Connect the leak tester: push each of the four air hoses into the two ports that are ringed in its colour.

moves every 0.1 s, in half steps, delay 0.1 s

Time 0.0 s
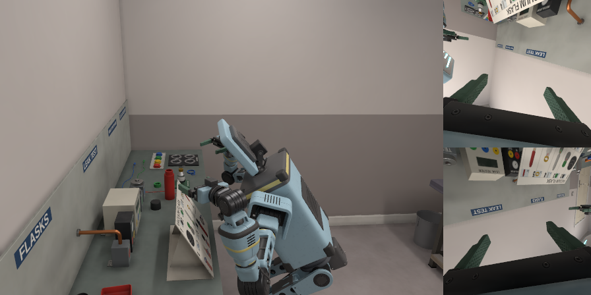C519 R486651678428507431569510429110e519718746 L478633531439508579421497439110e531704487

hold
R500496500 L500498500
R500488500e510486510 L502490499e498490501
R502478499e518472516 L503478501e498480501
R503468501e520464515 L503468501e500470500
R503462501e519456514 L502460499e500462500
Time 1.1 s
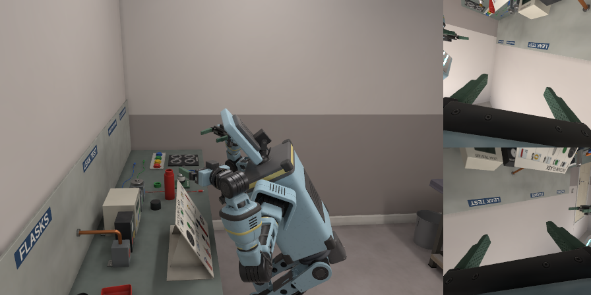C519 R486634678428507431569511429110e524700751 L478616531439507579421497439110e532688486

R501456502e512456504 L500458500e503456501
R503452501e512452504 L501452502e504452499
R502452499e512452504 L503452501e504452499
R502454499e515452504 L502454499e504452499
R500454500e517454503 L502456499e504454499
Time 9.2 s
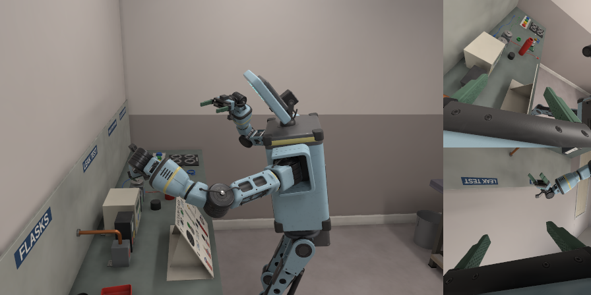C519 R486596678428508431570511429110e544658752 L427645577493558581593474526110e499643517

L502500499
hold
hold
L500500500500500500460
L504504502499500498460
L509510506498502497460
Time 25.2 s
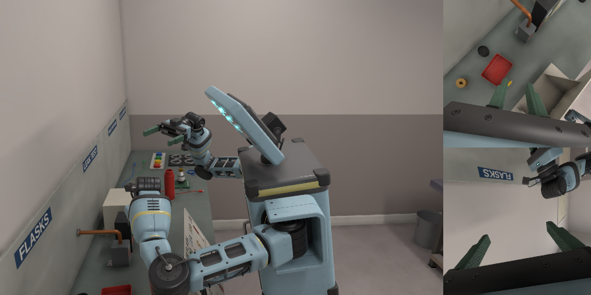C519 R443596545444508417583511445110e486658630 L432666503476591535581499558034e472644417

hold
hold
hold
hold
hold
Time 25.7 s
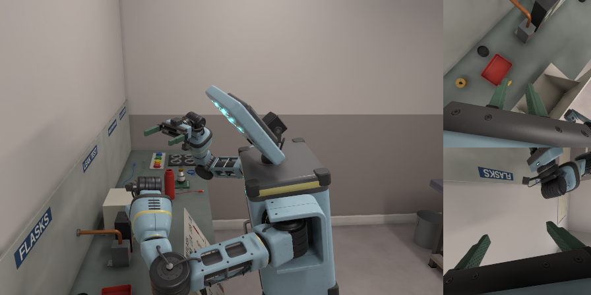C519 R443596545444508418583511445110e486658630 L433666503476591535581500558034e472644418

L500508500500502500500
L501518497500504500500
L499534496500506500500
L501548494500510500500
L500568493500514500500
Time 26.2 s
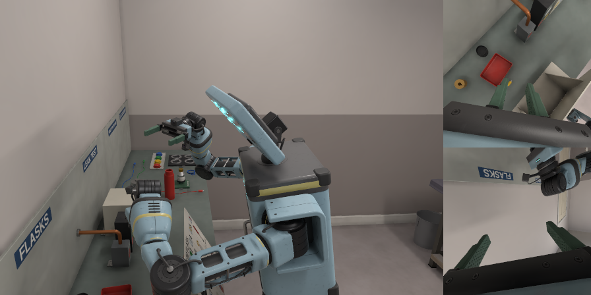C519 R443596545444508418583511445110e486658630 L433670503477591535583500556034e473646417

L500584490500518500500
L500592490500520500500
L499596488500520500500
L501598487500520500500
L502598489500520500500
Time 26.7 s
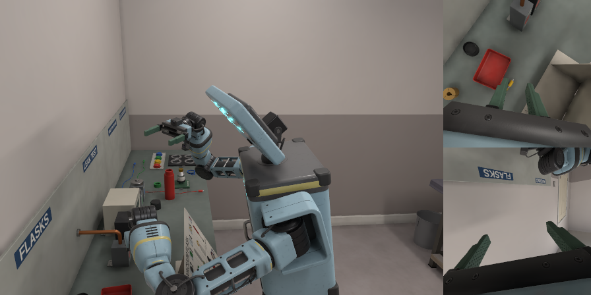C519 R443596545444508418583511445110e486658630 L433692501483591538591500541034e477658413

L500598490500520500500e518534495
L500596490500520500500
L500592490500518500500
L502588492500514500500
L501574494501510502500
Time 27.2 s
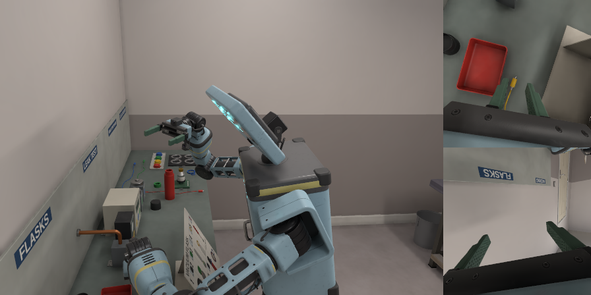C519 R443596545444508418583511445110e486658630 L433719498490591541597500524034e482669412

L501556497500506500500
L501538497500504500500
L502522499
L499510498
hold
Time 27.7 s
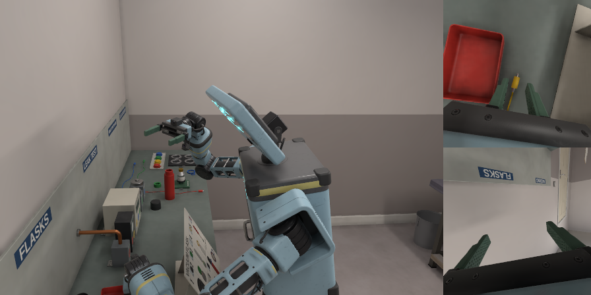C519 R443596546444508418583511445110e486658630 L433733497493591542598500518034e485674414

L500500500
hold
L502502499
L502516496
L504530492
L504536492500498500500
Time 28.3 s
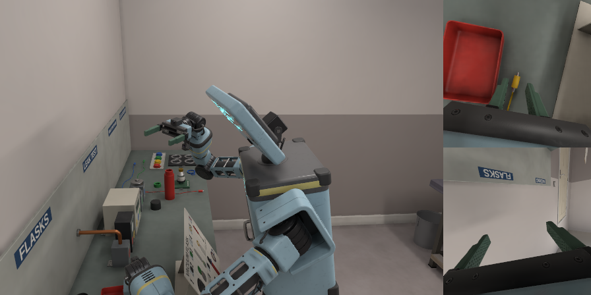C519 R444596546444508418583511445110e486658630 L433736496493591542598500518034e485675414

L504534495
L503532498
L502526499
L500514500
hold
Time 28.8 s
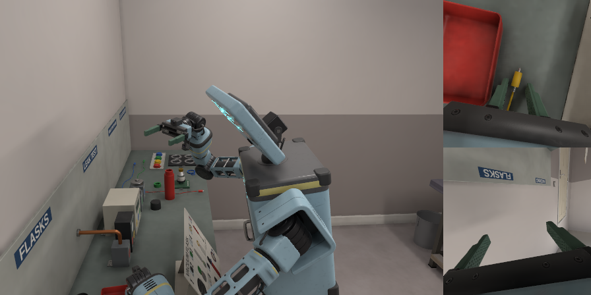C519 R444596546444508418583511445110e486658630 L434744495492591542598500519034e487679415

hold
L500502500
L500504500
L500500500
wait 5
L500500500500500500466
hold
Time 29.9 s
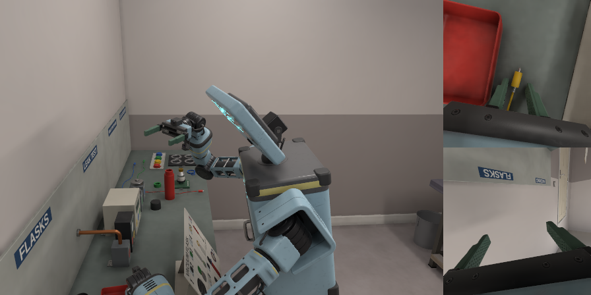C519 R444596546444508418583511445110e486658630 L434744495492591542598500519034e488679415

hold
hold
hold
L500498500
L500494500
L500486500
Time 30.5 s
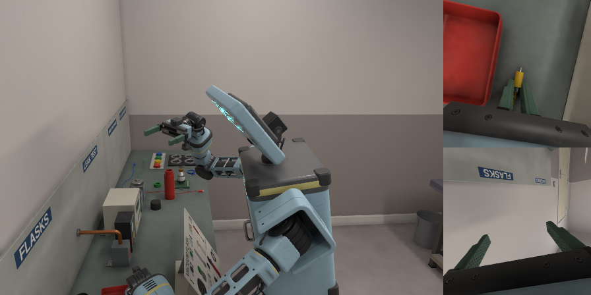C519 R443596546444508418583511445110e486658630 L434744495492591542598500519013e488679415

L500478500
L501472497
L500466493
L500458486
L501454480503502501500
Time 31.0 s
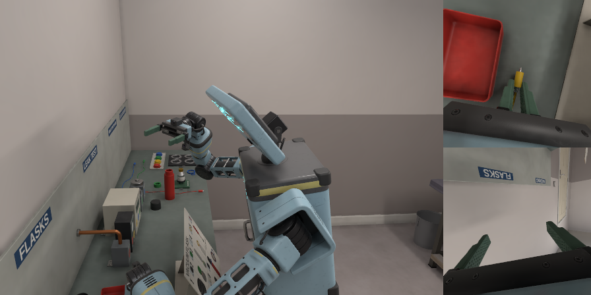C519 R444596546444508418583511445110e486658630 L434738494492591541598500519013e487677413

L504448473
L503442469503502501500
L502436460504500499500
L505434453504500499500
L505428446506502501500
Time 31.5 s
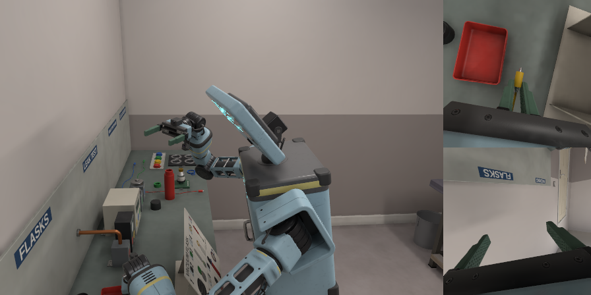C519 R444596546444508417583511445110e486658630 L435723486492589544598500518013e489670404

L504424442507502500500
L506426433507502500500e530456448
L507428428507504500500
L508428422507504500500
L508432419507502500500
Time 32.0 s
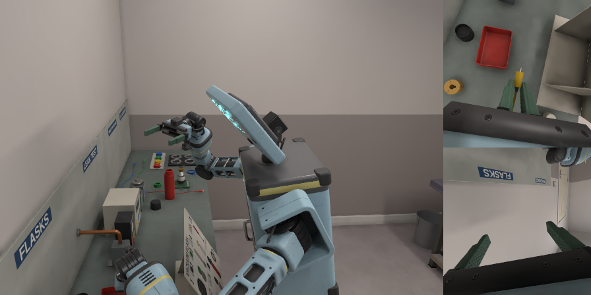C519 R444596546444507417583511445110e486658630 L436702469492587549599500516013e497660390

L507430421508502502500
L507432421508502502500
L505432419507502500500
L507432421507504500500
L507430418508504502500
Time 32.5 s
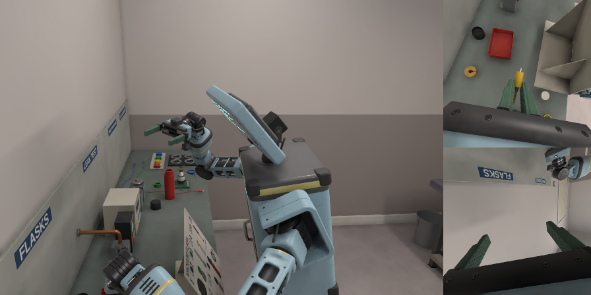C519 R444596545444508417583511445110e486658630 L438683448492583556599500514013e509651379

L508432419510502500500
L507430421509502499500
L507430421507502500500
L504432425508502502500e515472490
L503434433508500502500
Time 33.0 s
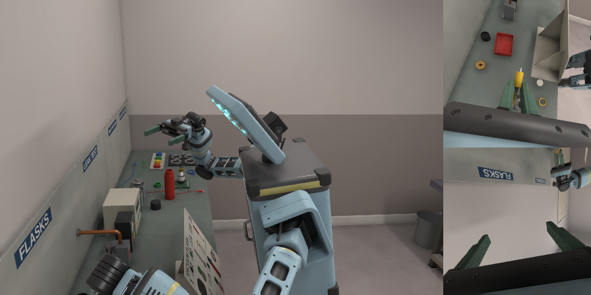C519 R444596545444508417583511445110e486658630 L440664425493578563599500512013e516644374

L501432444507498500500
L497432456507496500500
L490436471510494500500
L484436484511494502500
L480438499509492503500
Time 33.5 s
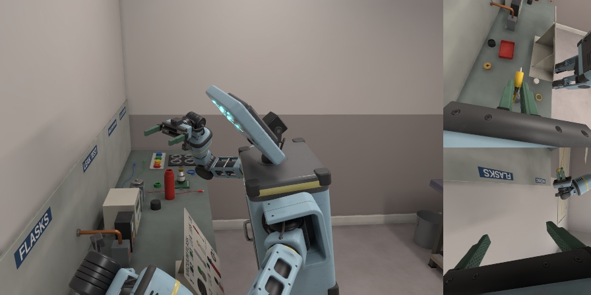C519 R444596545444508418583511445110e486658630 L440646411490572569599500514013e515638374

L477440513509488503500
L473448528511486502500
L467450540511484502500
L463454552511482502500
L461458563512480504500e484492508
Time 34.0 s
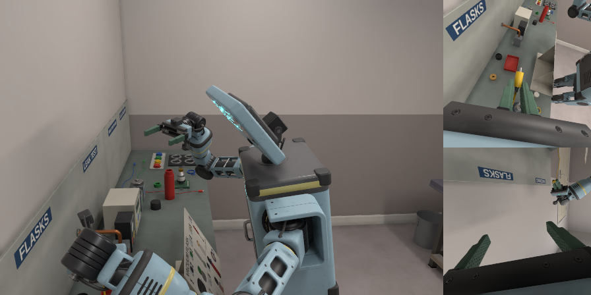C519 R444596545444508418583511445110e486658630 L433630416481565574597500525013e509636377

L460464566511480505500
L463468566511482505500
L465472562511484505500
L469478555508484504500
L472484548507486503500
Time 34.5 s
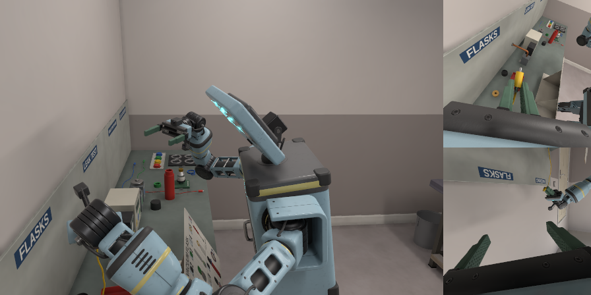C519 R444596546444508418583511445110e486658630 L423621433466556575591500541013e503635380

L478488542507488503500
L480492535505492504500
L485494527502494503500
L489496520501494502500
L493498512503496501500
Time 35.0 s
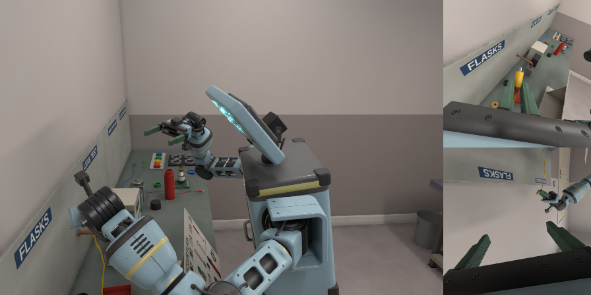C519 R444596545444508418583511445110e486658630 L417617444457552574587500550013e499635383

L496500505
hold
hold
hold
B500499500
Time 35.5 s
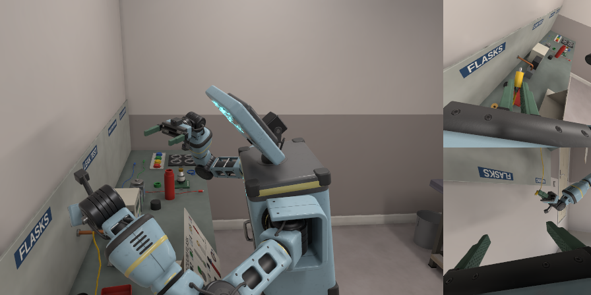C519 R443596545444508418583511445110e486658630 L416617446456551574586500551013e498635383

B498495501
B496490501
B494485502
B492480502
B490476503
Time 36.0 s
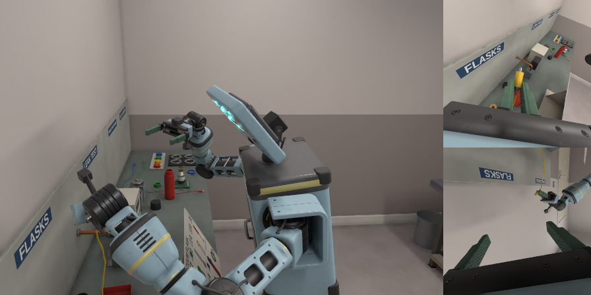C519 R445596549444508417583511445110e487658633 L417617449456550574586500552013e500635387

B489472504
B487468504
B486466504
B486464504
B486464505
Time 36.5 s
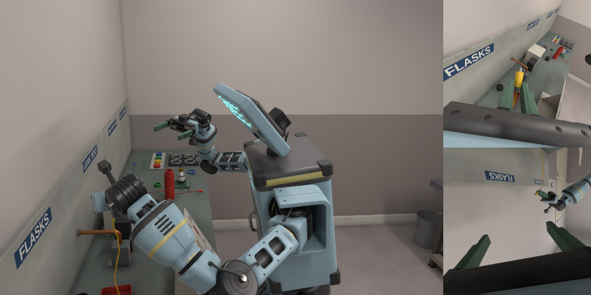C519 R450596563445508417584511446110e491658648 L424617463455551573585500553013e508635402

B485464505
B485464505
B486465504
B487467504
B488470504
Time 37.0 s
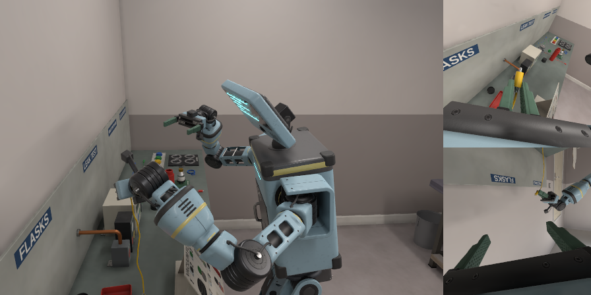C519 R457596582447508416585511448110e496658667 L433617481453551573584500554013e517635421

B489473504
B491477503
B493481502
B495486501
B496491501
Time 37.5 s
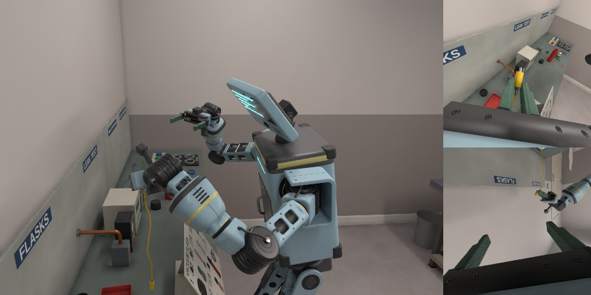C519 R462596595448507415585511449110e500658681 L439617494452551572583500555013e524635435

hold
B500498501
B501495501
B500490501
B500485501
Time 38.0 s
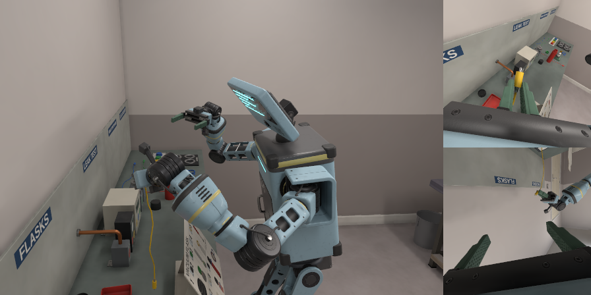C519 R462596597448508415585511449110e500658684 L440617495452550572583500556013e525635438

B500481502
B500477502
B500474503
B500471503
B500469503
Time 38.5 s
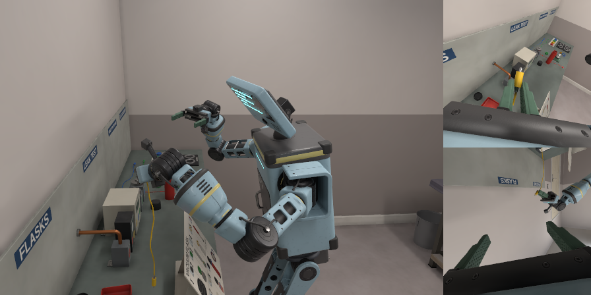C519 R461596607449508414586511450110e498658694 L439617506452550571583500556013e525635449

B501467503
B501465504
B501463504
B500462504
B500462504
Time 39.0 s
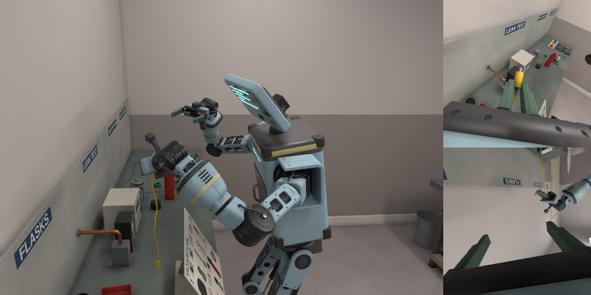C519 R459596624450508414586511451110e495658711 L438617522451551571582500557013e525635466

B500462504
B501463504
B501465504
B501467504
B500469503
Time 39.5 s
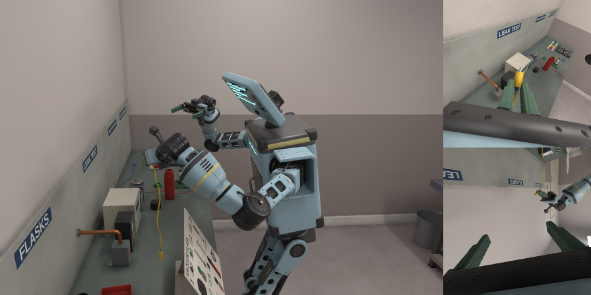C519 R456596643451508413587511452110e491658730 L437617541450551570581500559013e525635486

B500471503
B500473503
B500477503
B500481502
B501485501
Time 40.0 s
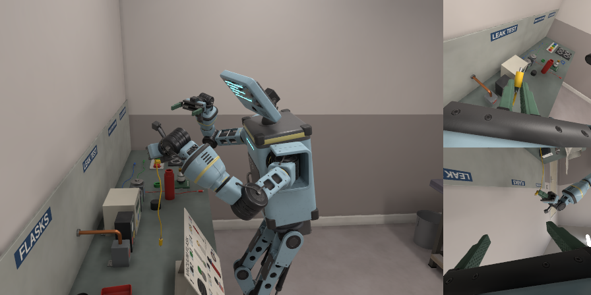C519 R454596657452507412588511453110e488658745 L437617555449551569580500560013e525635501

B501490501
B500494501
B500497500
B500496500
B500491501
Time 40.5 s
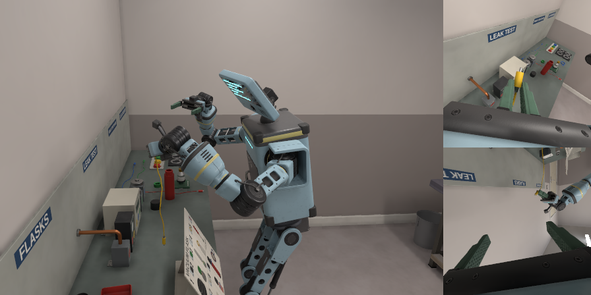C519 R453596662453508412588511454110e487658750 L436617559449551569580500560013e524635506

B499485502
B499478503
B499473504
B500470504
B500467504
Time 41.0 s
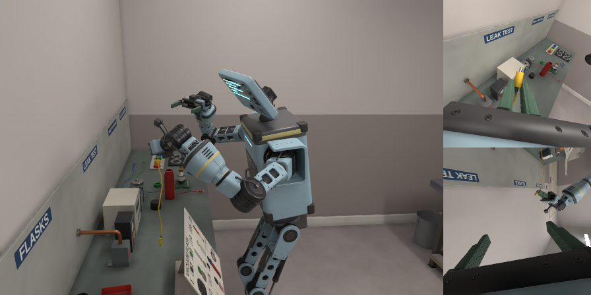C519 R452596669453508412588511454110e485658758 L436617567448550569580500560013e525635515

B499466504
B499465504
B499466504
B499468504
B500471504
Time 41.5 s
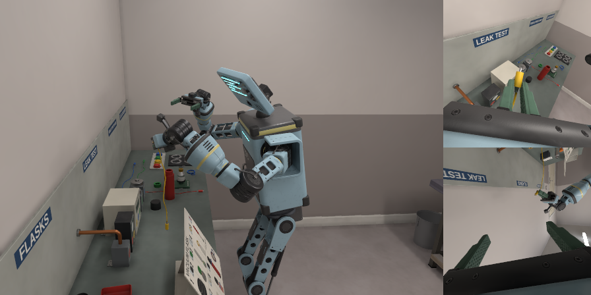C519 R450596687455508411589511456110e481658775 L435617584447551568579500562013e525635533

B500474504
B500478503
B499484502
B499490501
hold
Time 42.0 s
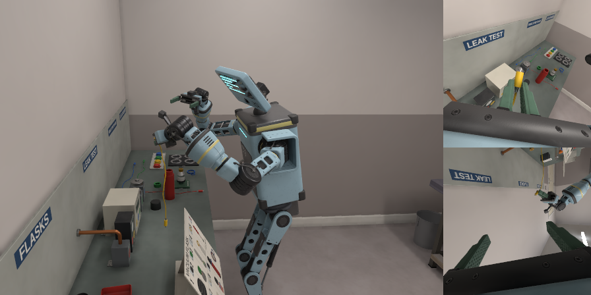C519 R448596699456507411590511457110e478658787 L434617596446551567578500563013e524635545

hold
hold
hold
hold
hold
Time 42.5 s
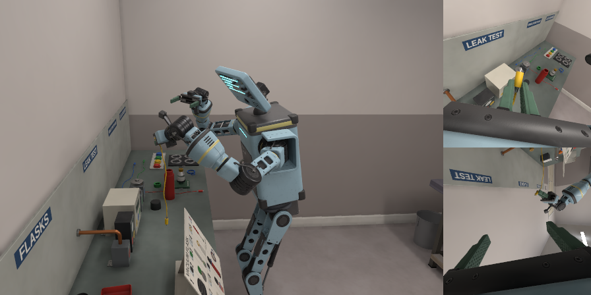C519 R448596699456508411590511457110e478658788 L434617596446551567578500563013e525635546

hold
hold
hold
L503502501
L504504499499498498500
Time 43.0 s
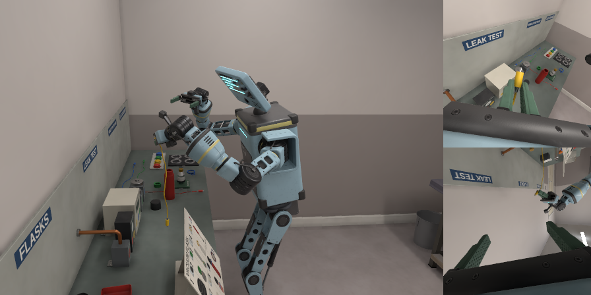C519 R448596699456508411590511457110e478658788 L434617596446551567578500563013e525635546

L508508497495496496500
L514514495494496495500
L515520494494494495500
L518528495494494495500
L519536497491494494500
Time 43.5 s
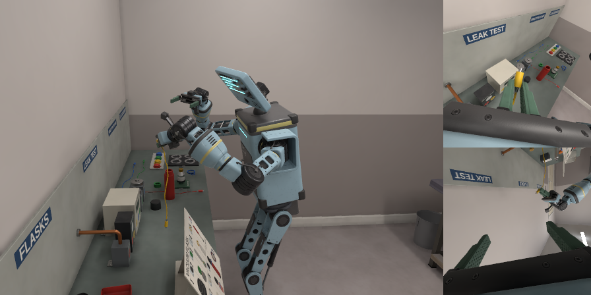C519 R448596699456508411590511457110e478658788 L437620595445555563576500566013e527635545

L518544498490492492500
L517552503492490491500
L517560508492488491500
L518566512492488491500
L517572518492486491500
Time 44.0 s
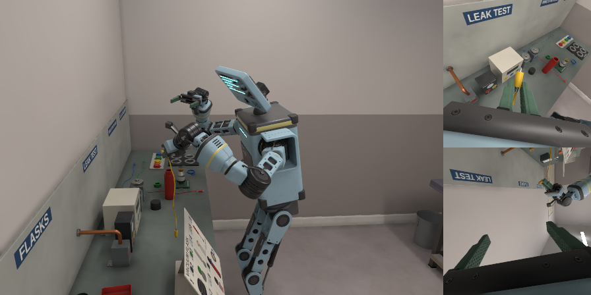C519 R448596699456508411590511457110e478658788 L442633596445564554570500572013e534637542

L516580523490484490500
L513584530492484488500e508510497
L505588535493482490500e498512501
L499590537494482492500
L491590540494480492500
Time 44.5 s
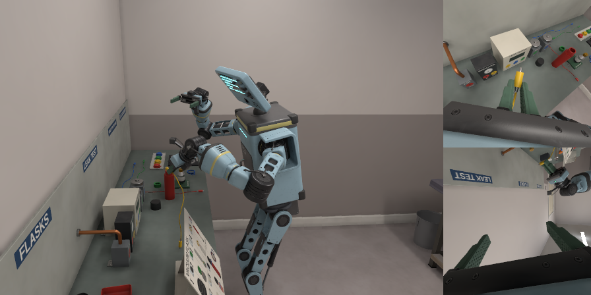C519 R448596699456508411590511457110e478658788 L445655603444572540558500581013e537641541

L484594545494478492500
L477590545494476492500
L473588542495474489500
L471590539495472489500
L466590535495470489500
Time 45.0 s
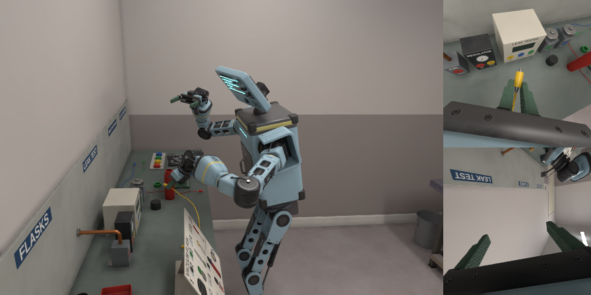C519 R448596699456508411590511457110e478658788 L440680614444579525540500592013e525650548

L463590530497472488500e444538550
L460592527497472488500
L459588521498474489500
L458584516499476491500
L460580513499476491500
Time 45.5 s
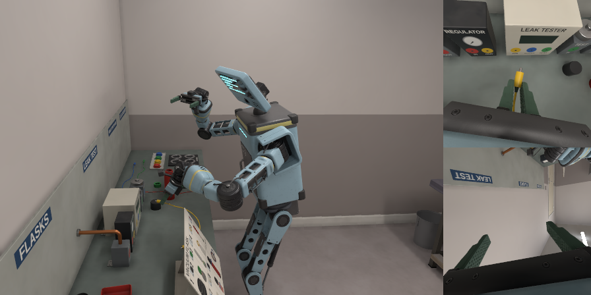C519 R448596699456508411589511457110e478658788 L430705622449586508514500599013e510662562

L465574512499478491500
L468564510500482493500
L471558507500486493500e478516542
L477550506499488496500e483512536
L482540505501492497500
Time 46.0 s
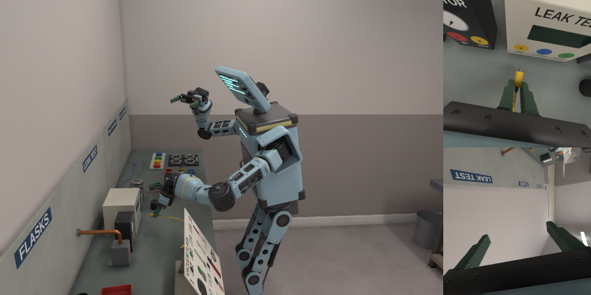C519 R448596699456508411589511457110e478658788 L420725625456590498495500600013e503670576

L488534503501494497500
L491528501
L493518500500498500500
L496510501500498500500
L498504501
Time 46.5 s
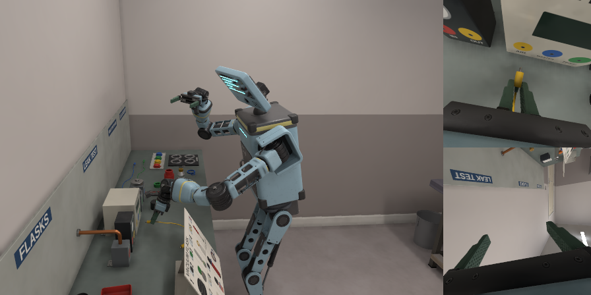C519 R448596699456508411590511457110e478658788 L417733626458591496490500600013e501673582

hold
hold
hold
L492498498
L485498496
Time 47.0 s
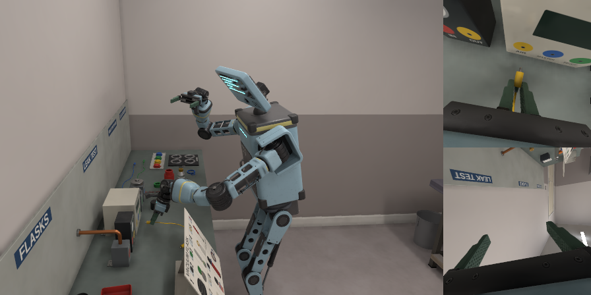C519 R448596699456508411590511457110e478658788 L417734626458591496490500599013e500673583

L479498495
L476500492
L477498494
L478498496
L481498496
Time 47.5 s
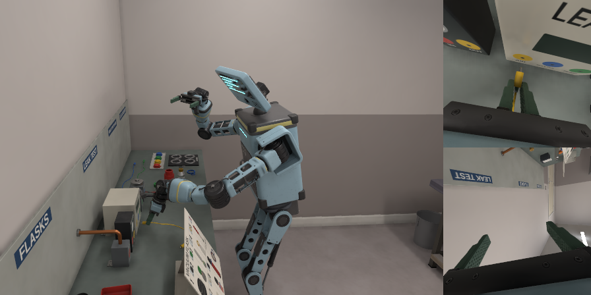C519 R448596699456508411590511457110e478658788 L411733624458591496490500599013e498672586

L484500498
L487500499
L486500497
L486498497
L486498497499500503500
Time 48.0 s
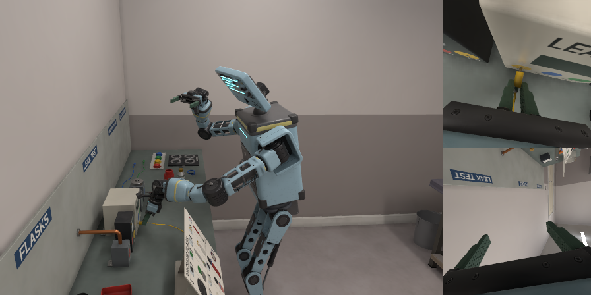C519 R448596699456508411590511457110e478658788 L407733624458591496490500599013e496671589

L482496498
L476496497500500507500
L471496496
L469496494498500508500
L464496493500500510500
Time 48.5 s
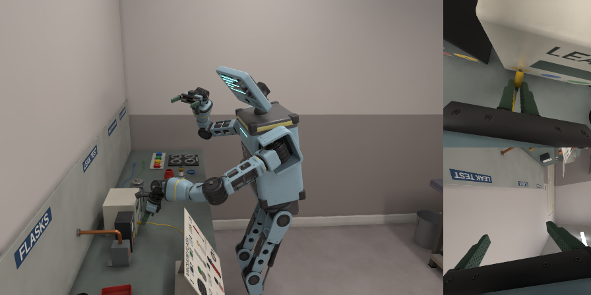C519 R449596699456507411590511457110e478658788 L406733624458591496489500599013e495671591

L461496493
hold
hold
hold
L469494494
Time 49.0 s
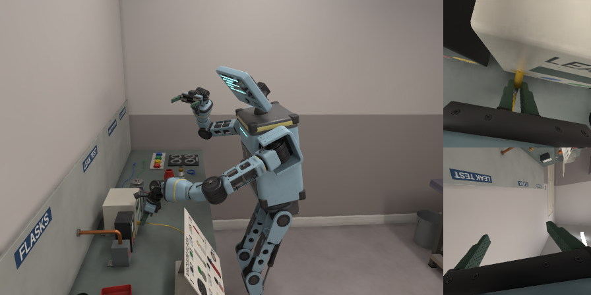C519 R449596699456507411589511457110e478658788 L404733624458591496490500599013e495671592

hold
L472494495
L479494495498500508500
L489496498499500506500
L496498498499500503500
